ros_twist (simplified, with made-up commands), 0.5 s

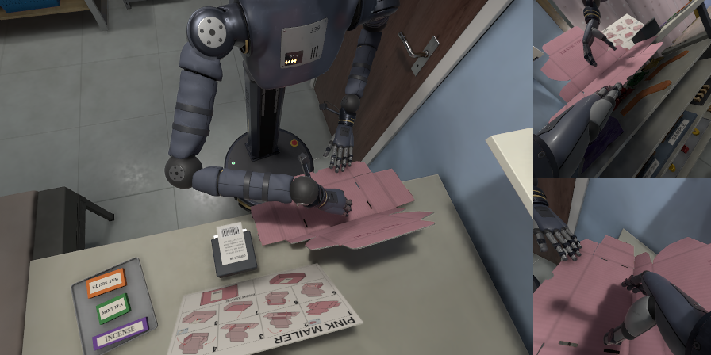R 467 -21 899, 0 0 -100, 27 96 0, 93, tips 15 -7 124, 21 100 126, 4 101 125, -12 101 122, -28 100 105. L 267 146 740, 38 -26 -89, -74 49 -46, 29, tips 55 -104 74, 27 -143 97, 4 -154 102, -17 -145 97, -39 -123 85. Base. Camera 634 -320 1739, -35 17 -92, 36 93 4

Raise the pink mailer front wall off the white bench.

right_twist: {linear: {x: 0.014, y: 0.017, z: -0.108}, angular: {x: 0.00, y: 0.00, z: 0.11}}
right_gripper: {position: 0.092}
right_thumb: {thumb_x: 0.000, thumb_y: 0.000, thumb_z: 0.000}
right_index: {index_x: 0.000, index_y: 0.000, index_z: 0.000}
right_middle: {middle_x: 0.000, middle_y: 0.000, middle_z: 0.000}
right_ring: {ring_x: 0.000, ring_y: 0.000, ring_z: 0.000}
right_little: {little_x: 0.000, little_y: 0.000, little_z: 0.000}
left_twist: {linear: {x: 0.005, y: -0.001, z: -0.001}, angular: {x: 0.00, y: 0.00, z: 0.00}}
left_gripper: {position: 0.029}
left_thumb: {thumb_x: 0.000, thumb_y: 0.000, thumb_z: 0.000}
left_index: {index_x: 0.000, index_y: 0.000, index_z: 0.000}
left_middle: {middle_x: 0.000, middle_y: 0.000, middle_z: 0.000}
left_ring: {ring_x: 0.000, ring_y: 0.000, ring_z: 0.000}
left_little: {little_x: 0.000, little_y: 0.000, little_z: 0.000}
cmd_vel: {linear: {x: 0.000, y: 0.000}, angular: {z: 0.000}}
